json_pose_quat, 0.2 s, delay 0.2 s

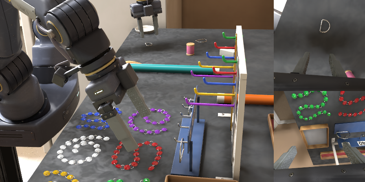R 474 -573 1014, 45 -4 -89, 10 100 0, 110. L 421 288 920, 10 -2 -100, 93 37 8, 46. Camera 564 -1212 1395, -12 89 -43, 99 11 -5
{"right": {"position": [0.474, -0.573, 1.014], "rotation": [0.233, 0.048, 0.971, -0.010], "gripper": 0.110}, "left": {"position": [0.421, 0.288, 0.920], "rotation": [0.044, 0.562, 0.826, 0.020], "gripper": 0.046}}

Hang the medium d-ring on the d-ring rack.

{"right": {"position": [0.475, -0.572, 1.014]}, "left": {"position": [0.412, 0.353, 0.895], "rotation": [0.003, 0.607, 0.795, 0.000]}}
